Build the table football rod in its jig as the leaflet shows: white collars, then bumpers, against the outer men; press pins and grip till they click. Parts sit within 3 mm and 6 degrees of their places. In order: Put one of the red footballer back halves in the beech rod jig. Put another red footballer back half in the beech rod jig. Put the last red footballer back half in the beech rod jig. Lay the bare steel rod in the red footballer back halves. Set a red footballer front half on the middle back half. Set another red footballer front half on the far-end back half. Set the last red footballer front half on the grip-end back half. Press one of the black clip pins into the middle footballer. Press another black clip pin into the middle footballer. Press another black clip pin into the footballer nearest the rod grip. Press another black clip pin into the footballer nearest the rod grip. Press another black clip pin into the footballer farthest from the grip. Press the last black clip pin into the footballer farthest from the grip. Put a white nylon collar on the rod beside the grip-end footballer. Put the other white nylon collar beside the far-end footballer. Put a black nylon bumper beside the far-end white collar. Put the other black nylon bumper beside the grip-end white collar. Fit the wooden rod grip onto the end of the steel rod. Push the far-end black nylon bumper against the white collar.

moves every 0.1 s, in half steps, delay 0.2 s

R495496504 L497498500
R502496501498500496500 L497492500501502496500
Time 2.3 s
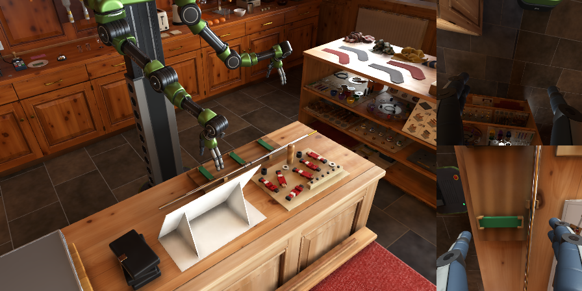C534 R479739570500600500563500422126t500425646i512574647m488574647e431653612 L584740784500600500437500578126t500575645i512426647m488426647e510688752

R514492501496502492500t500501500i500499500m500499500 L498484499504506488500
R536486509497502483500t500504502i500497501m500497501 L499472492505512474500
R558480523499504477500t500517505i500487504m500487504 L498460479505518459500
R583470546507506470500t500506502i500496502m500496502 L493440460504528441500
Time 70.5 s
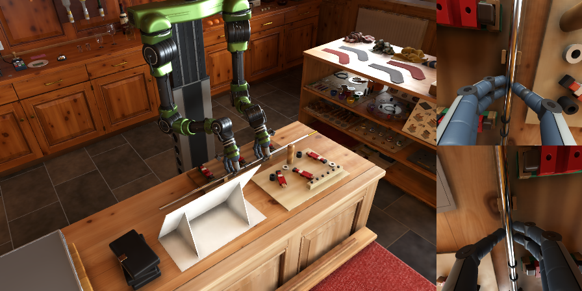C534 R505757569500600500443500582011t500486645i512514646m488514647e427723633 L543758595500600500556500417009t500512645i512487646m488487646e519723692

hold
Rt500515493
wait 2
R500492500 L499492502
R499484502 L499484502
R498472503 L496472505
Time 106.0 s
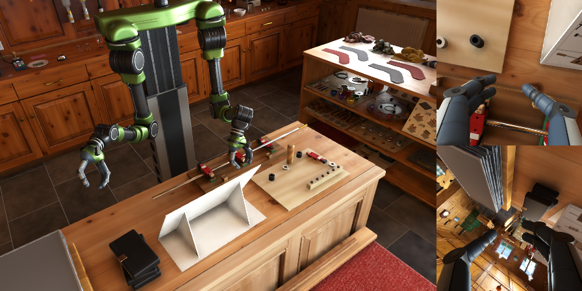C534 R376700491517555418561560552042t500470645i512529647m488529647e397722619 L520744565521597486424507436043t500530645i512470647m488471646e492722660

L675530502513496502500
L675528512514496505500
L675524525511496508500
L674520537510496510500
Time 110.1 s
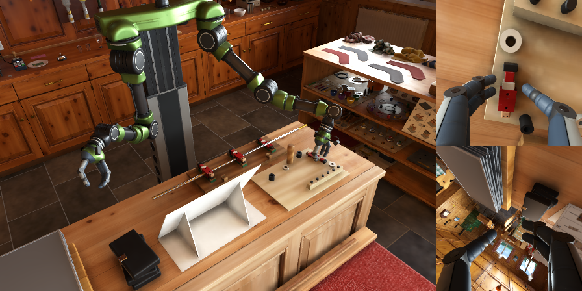C534 R376700491517555418561560552042t500470645i512529647m488529647e397722619 L615761596500600500427500432043t500530645i512470647m488471646e551691644

Lt500489500i500512500
Lt500489500i500511500m500511500
L496498502t500498499i500501499m500502499
Lt500495498i500502499m500505498
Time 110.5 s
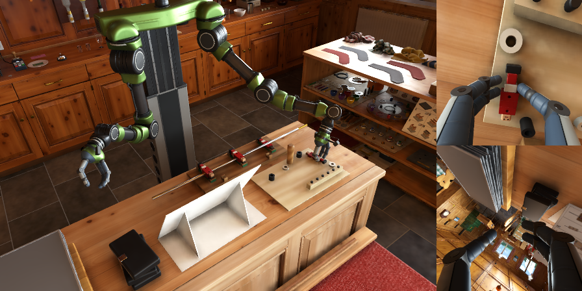C534 R376700491517555418561560552042t500470645i512529647m488529647e397722619 L615762596500600500427500432024t500521645i512481646m488480647e551690644

Lt500492496i500503498m500508497
hold
Lt500491497i500505498m500510497
Lt500492498i500504499m500511497
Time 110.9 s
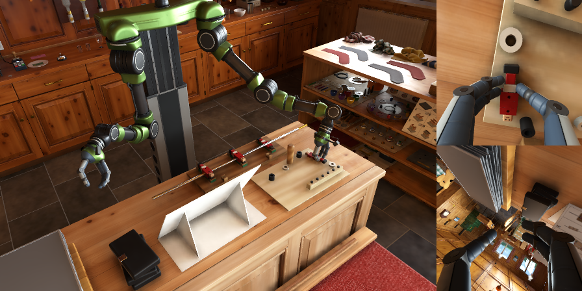C534 R376700491517555418561560552042t500470645i512529647m488529647e397722619 L615762596500600500427500432020t500519644i512485645m488480647e551691644

hold
hold
hold
L500488500500502497500
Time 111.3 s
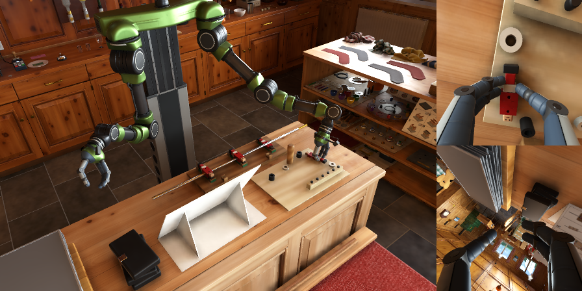C534 R376700491517555418561560552042t500470645i512529647m488529647e397722619 L615762596500600500427500432019t500519644i512486645m488480647e551691644

L501478498498506493500
L498476499494514478500
L493476502490524463500
L480474510485534446500
L468464516483542435500
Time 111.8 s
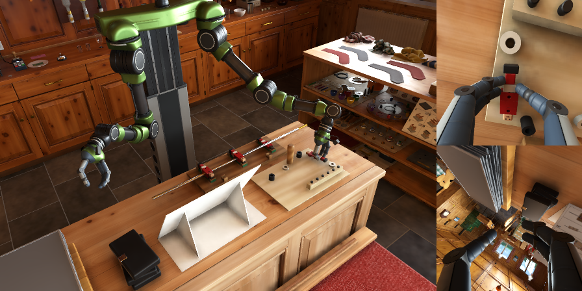C534 R376700491517555418561560552042t500470645i512529647m488529647e397722619 L616760596504600498425502434019t500519644i512486645m488480647e549693645

L454456525486552428500
L447450531492560427500
L442450534501568428500
L441454536507572433500
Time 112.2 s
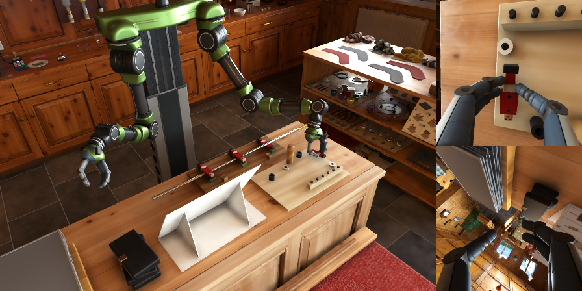C534 R376700491517555418561560552042t500470645i512529647m488529647e397722619 L613756598534593486416523451019t500519644i512486645m488480647e531709652

L438462536515576439500
L438468536522578444500
L437476538528580449500
L439482539533582452500
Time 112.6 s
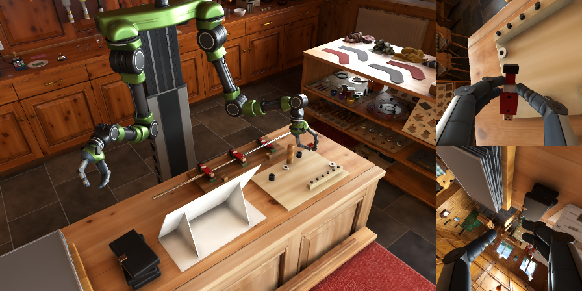C534 R376700491517555418561560552042t500470645i512529647m488529647e397722619 L604748603558575469419556484019t500519644i512486645m488480647e512718661

L439488539537584457500
L439492539540584463500
L440496538543584469500
L440498538547584473500
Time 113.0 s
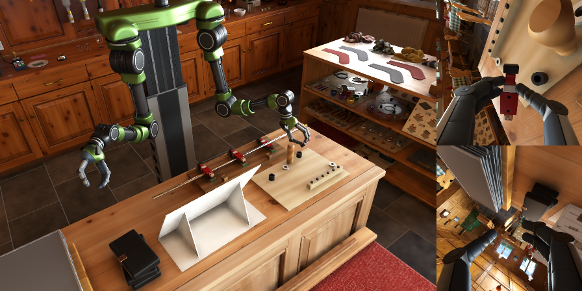C534 R376700491517555418561560552042t500470645i512529647m488529647e397722619 L595744608560565453440575528019t500519644i512486645m488480647e499722667

L441500536549584477500
L441500536551584481500
L444498536552584484500
L444496536554582488500
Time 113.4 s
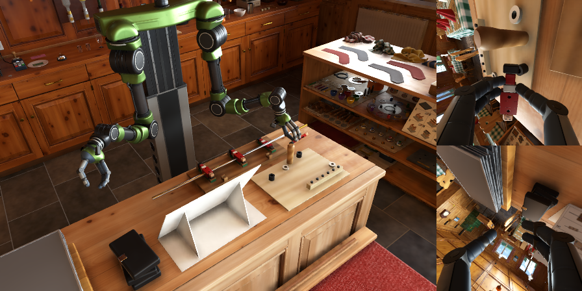C534 R376700491517555418561560552042t500470645i512529647m488529647e397722619 L585744614546569445476570567019t500519644i512486645m488480647e492722671

L445496534554582490500
L445496534558582493500
L445494531558582496500
L447494531560580500500
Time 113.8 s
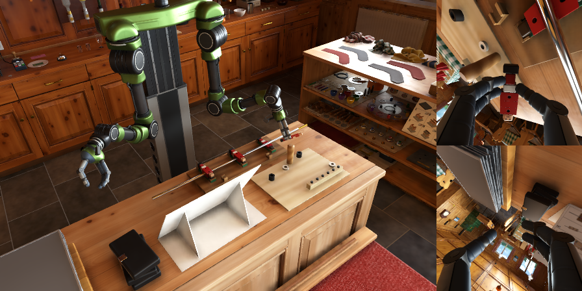C534 R376700491517555418561560552042t500470645i512529647m488529647e397722619 L575744619527582450517547586019t500519644i512486645m488480647e488723673

L450496528558576503500
L454496525556570504500
L459498522550562507500
L466498519542552507500
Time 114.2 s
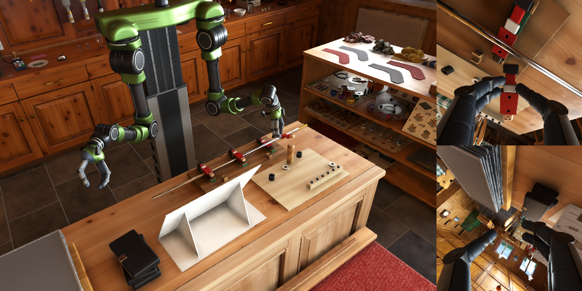C534 R376700491517555418561560552042t500470645i512529647m488529647e397722619 L567744625510595471556519581019t500519644i512486645m488480647e488723673

L476502515531538505500
L484506511520524503500
L490508507513514502500t500493498m500512496
L494508505
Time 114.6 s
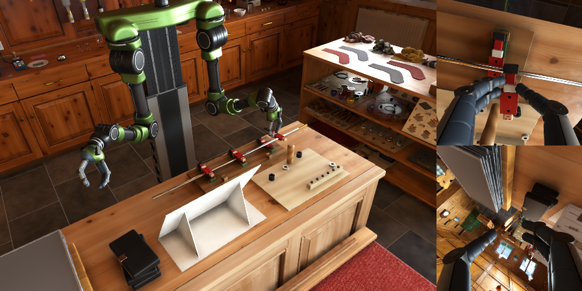C534 R376700491517555418561560552042t500470645i512529647m488529647e397722619 L561744628501600494578503562019t500519644i512486645m488480647e487723673

hold
hold
L499500502
hold
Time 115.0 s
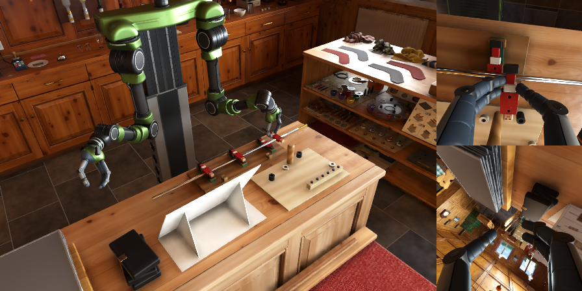C534 R376700491517555418561560552042t500470645i512529647m488529647e397722619 L559745629500600500582500557019t500519645i512486645m488480647e487723673

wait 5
L500500503500502500500
hold
hold
L499498502500500500500
L499498502
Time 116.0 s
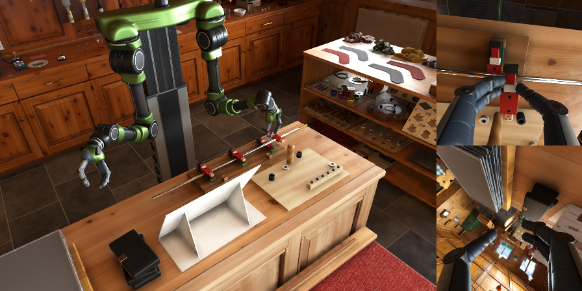C534 R376700491517555418561560552042t500470645i512529647m488529647e397722619 L560745629500600500582500557019t500519645i512486645m488480647e487723674

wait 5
L481500506500502500500
L461502509501504498500
L446506512
L442510512500504497500
L447516511498504499500
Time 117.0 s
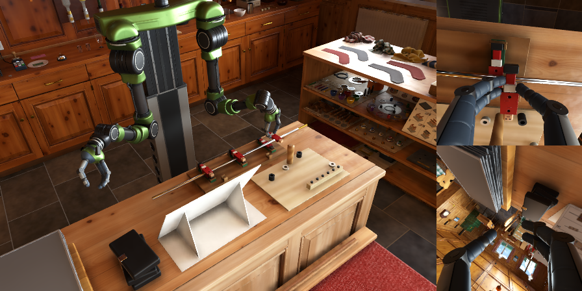C534 R376700491517555418561560552042t500470645i512529647m488529647e397722619 L557746629500600500583500556019t500519645i512486645m488480647e485723675

L458520509
L475522507500502500500
L488524503
L495524504
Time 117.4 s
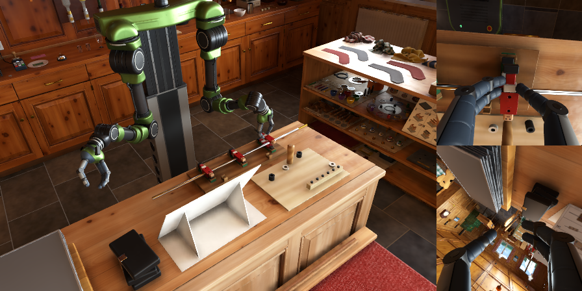C534 R376700491517555418561560552042t500470645i512529647m488529647e397722619 L549748631501600500584499554019t500519645i512486645m488480647e480722682

L498520503
L499514502
L499512502t500495499i500502499m500509497
Lt500498500i500501500m500503499
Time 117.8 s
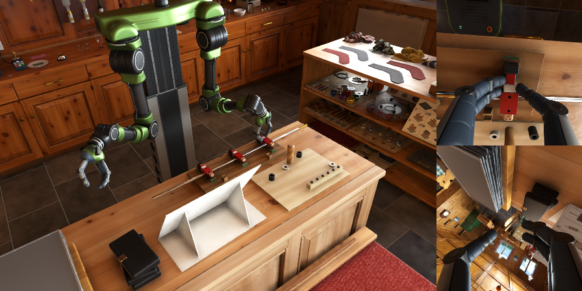C534 R376700491517555418561560552042t500470645i512529647m488529647e397722619 L547752631501600500584499554019t500519645i512486645m488480647e478722684

Lt500501500i500499500m500499500
Lt500502499i500497500m500498500
Lt500503499i500496500m500497500
Lt500504500i500495500m500496500
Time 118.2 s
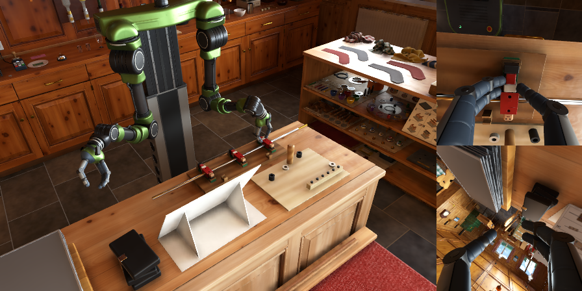C534 R376700491517555418561560552042t500470645i512529647m488529647e397722619 L547753631501600500584499554021t500520645i512486645m488479647e478722684

Lt500508501i500489501m500492500
Lt500507501i500489502m500494500
hold
Lt500503500
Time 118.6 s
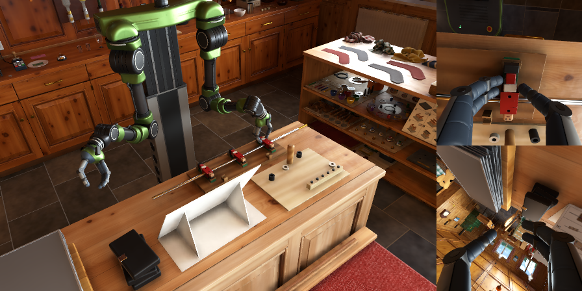C534 R376700491517555418561560552042t500470645i512529647m488529647e397722619 L547753631501600500584499554031t500525645i512480645m488475647e478722684

Li500498500
L499492502
L499482502i500499500
L499472502
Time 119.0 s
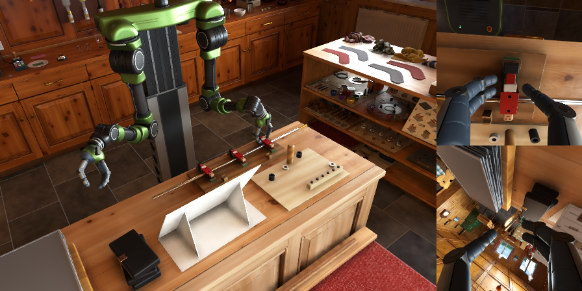C534 R376700491517555418561560552042t500470645i512529647m488529647e397722619 L547753631501600500584499554042t500531645i512471647m488471647e478722684

L499468502
L500472503
L500480503
L500488503
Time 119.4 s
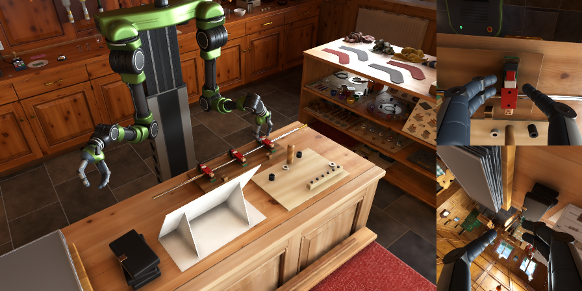C534 R376700491517555418561560552042t500470645i512529647m488529647e397722619 L547749631501600500584499554043t500531645i512471647m488471647e478722683

hold
hold
hold
hold
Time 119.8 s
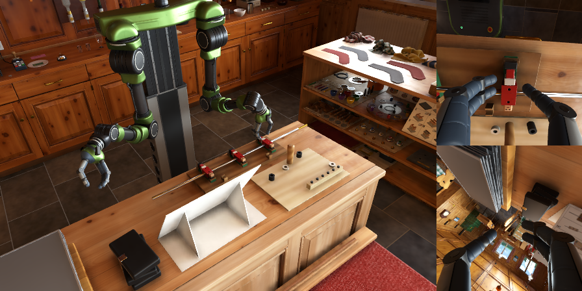C534 R376700491517555418561560552042t500470645i512529647m488529647e397722619 L547747631501600500584499554043t500531645i512471647m488471647e479722683

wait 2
L499490502
L499482502
L499464502
L499452502
L499446502
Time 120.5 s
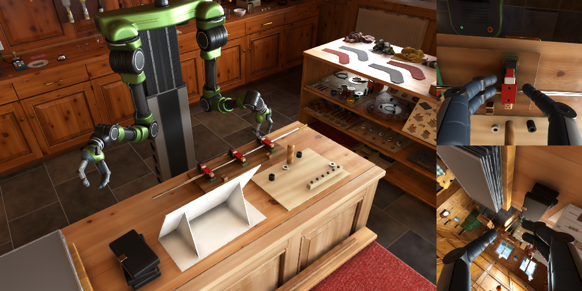C534 R376700491517555418561560552042t500470645i512529647m488529647e397722619 L547746631501600500584499554043t500531645i512471647m488471647e479722682

L499448502
L499464502
L499480502
hold
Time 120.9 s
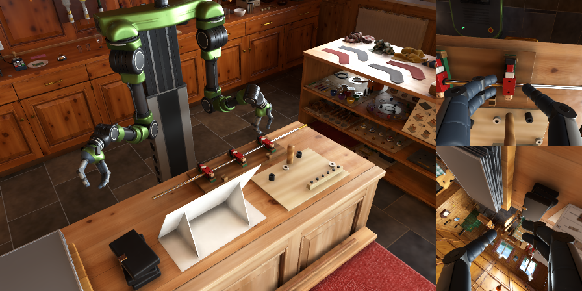C534 R376700491517555418561560552042t500470645i512529647m488529647e397722619 L547737631501600500584499554043t500531645i512471647m488471647e482722680

hold
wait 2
Lt500502501i500497501m500497501
Lt500513503i500487503m500487503
Lt500529504i500472503m500472503
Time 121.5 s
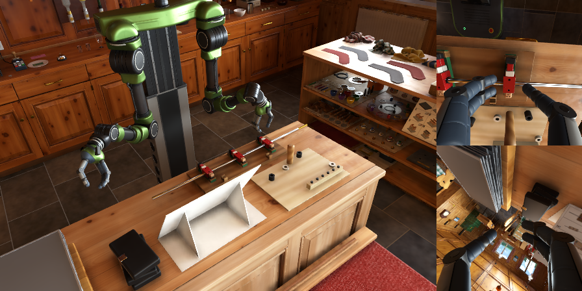C534 R376700491517555418561560552042t500470645i512529647m488529647e397722619 L547736631501600500584499554043t500531645i512471647m488471647e483722678

Lt500537500i500466500m500467500
Lt500530497i500468497m500468497
Lt500518496m500480496
hold
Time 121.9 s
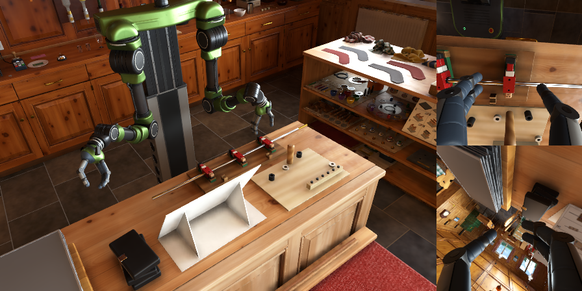C534 R376700491517555418561560552042t500470645i512529647m488529647e397722619 L547736631501600500584499554105t500563649i512441650m488441650e483722678

hold
hold
L502494497498504499500
L508490489498510496500t500496500i500504500m500504500
L516486472496518495500t500488500i500512500m500512500
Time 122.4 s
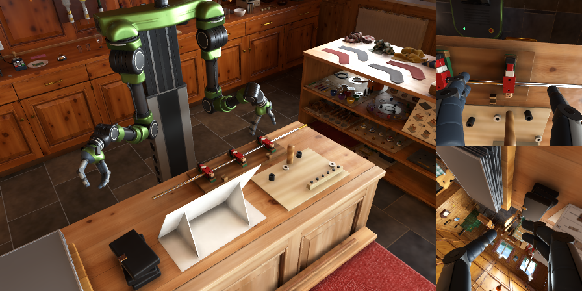C534 R376700491517555418561560552042t500470645i512529647m488529647e397722619 L547736631501600500584499554126t500575646i512426647m488426647e483722678

L523484455495526494500m500512500
L535482436493536492500t500490499i500510499m500511499
L542480419493542490500t500490499i500510499m500511499
L549482410493546490500t500489500i500510500m500512500
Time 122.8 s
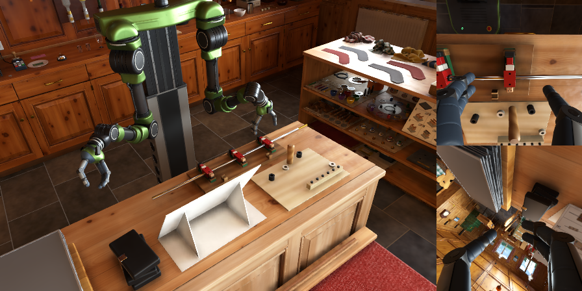C534 R376700491517555418561560552042t500470645i512529647m488529647e397722619 L549734627503600498588498547111t500565646i512437647m488437647e484723677

L550486405496546489500t500488500i500511500m500513500
L551494404497544490500t500488498i500512498m500513495
L551500404499544492500t500488494i500511495m500513491
L551506404499542492500t500487487i500512488m500514485
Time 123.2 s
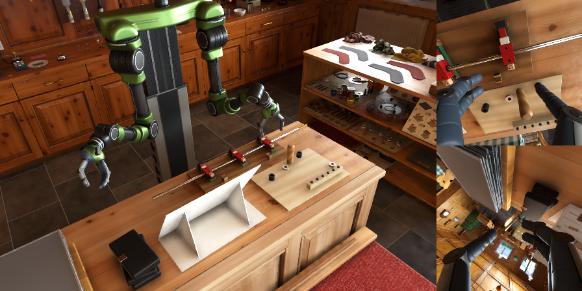C534 R376700491517555418561560552042t500470645i512529647m488529647e397722619 L557732613507600494597494525086t500552646i512449647m488451646e490722669

L551510404499542494500t500487486i500513486m500511489
L550514402499540494500t500489490i500511489m500510493
L551518404501538496500t500489495i500510495m500509498
L550520405501538496500t500490498i500509498m500511499
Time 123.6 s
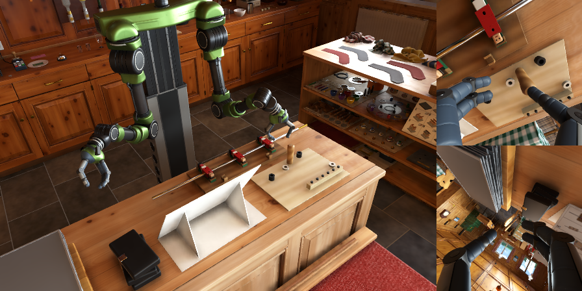C534 R376700491517555418561560552042t500470645i512529647m488529647e397722619 L566732597510599492600490501051t500535634i512466636m488469633e497721661

L550522405501536496500t500495500i500507500m500505500
L550526405502534497500t500495500i500505500m500505500
L550530405502534497500t500495500i500505500
L551534408503532500500t500498499i500501499
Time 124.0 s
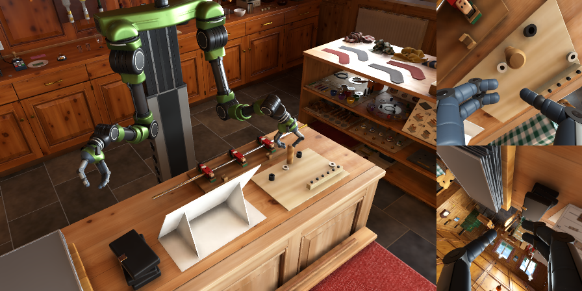C534 R376700491517555418561560552042t500470645i512529647m488529647e397722619 L574736581510599491597489479029t500524629i512477631m488479630e503718652

L549538410503530500500t500498500i500503500
L548544411506528502500t500498499i500502499m500502499
L546548415506528505500t500499500i500502500m500501500
L542552419508526506500t500498499m500502499
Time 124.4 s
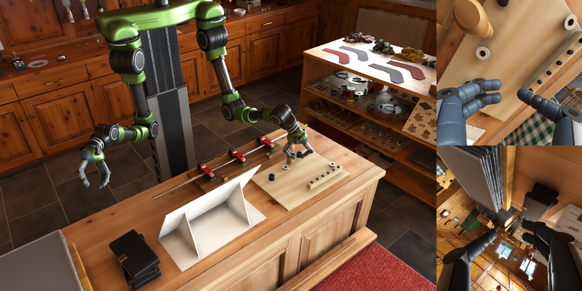C534 R376700491517555418561560552042t500470645i512529647m488529647e397722619 L582741566509599492592489462022t500520629i512480630m488482631e511714642

L539552427508522509500t500500501m500499501
L532548439508518509500
L526544452508514509500
L517534470505510506500
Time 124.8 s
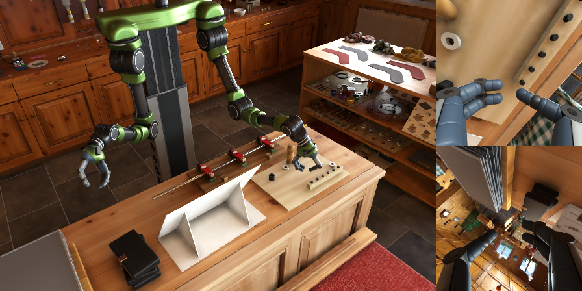C534 R376700491517555418561560552042t500470645i512529647m488529647e397722619 L589749552505600496585494448019t500519629i512482630m488483630e519706631

L509526484
L504516495502504501500
L501510498
hold
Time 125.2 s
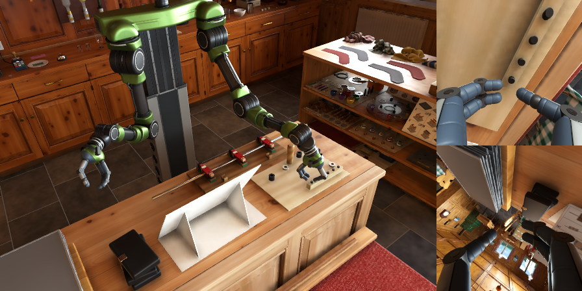C534 R376700491517555418561560552042t500470645i512529647m488529647e397722619 L593756546500600500582500443020t500519630i512482630m488482631e525699624

hold
L499500502
hold
hold
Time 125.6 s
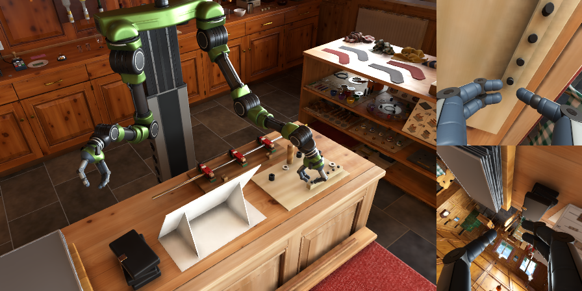C534 R376700491517555418561560552042t500470645i512529647m488529647e397722619 L593757545500600500581500442020t500519630i512482630m488482631e526698624

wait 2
L499506504
L502514507
L502520507500498500500
L501518506
L499514504
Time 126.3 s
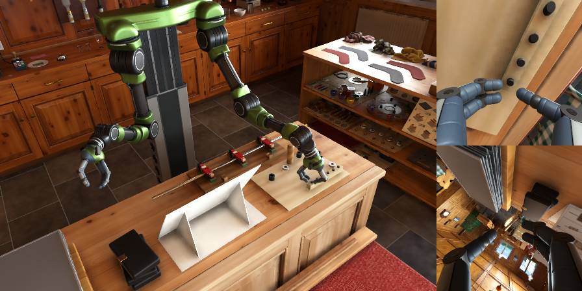C534 R376700491517555418561560552042t500470645i512529647m488529647e397722619 L593758545500600500581500442020t500519630i512482630m488482631e526698624

L499508502
L499506502
hold
hold
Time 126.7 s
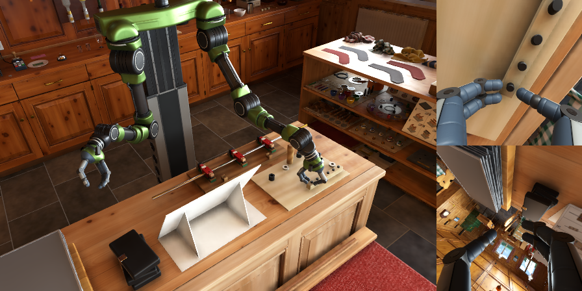C534 R376700491517555418561560552042t500470645i512529647m488529647e397722619 L593761546500600500582500443020t500519630i512482630m488482631e526698624

hold
L499498502
L499494502
L499492502
Lt500495500i500504501m500504501
